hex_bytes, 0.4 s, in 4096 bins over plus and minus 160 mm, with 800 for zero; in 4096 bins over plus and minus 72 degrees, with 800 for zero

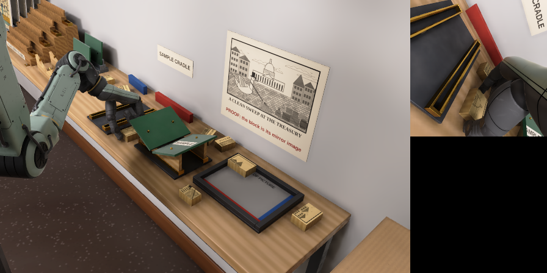R -206 625 972, 27 91 -33, 77 0 64, 38, tips 20 17 149, 19 96 150, 8 52 89, -13 48 80. Base. Camera 646, 3 55 84, 100 -5 0

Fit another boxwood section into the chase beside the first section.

800800800800800800D7980B8527F580C7907F58007FF7E68008007E6800800800
